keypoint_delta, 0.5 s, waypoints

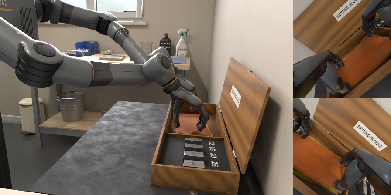R 146 318 797, 1 100 0, 99 -1 -11, 55, tips 17 11 124, 27 82 125, 6 83 125, -16 82 121. L 156 318 984, 0 100 1, -97 0 24, 55, tips 17 -11 124, 27 -82 125, 6 -83 125, -16 -82 121. Base. Camera 368, 0 27 96, 100 -1 0

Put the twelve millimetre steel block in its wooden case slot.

R472448494518505497509496498t500499500i500500500m500500500r500500500 L491435495519508495527492494t500500500i500500500m500500500r500500501
